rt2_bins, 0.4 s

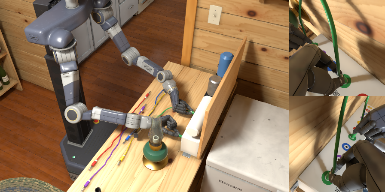R 662 -255 66, 94 -18 -30, 13 98 -17, 0, tips 16 36 124, 17 53 126, 7 45 63, -10 42 57, -22 41 51. L 686 -83 64, 96 -4 -27, 14 93 35, 0, tips 16 -38 124, 17 -55 126, 7 -45 63, -10 -42 56, -22 -41 51. Base. Camera 842 -1230 1235, -25 69 -68, 94 33 -1

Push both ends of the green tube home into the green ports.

0 117 129 126 128 129 128 255 126 113 135 125 143 136 128 127 132 128 127 130 127 128 130 117 130 126 128 128 128 255 128 134 132 127 122 133 128 128 128 128 128 128 128 128 128 129 128 128
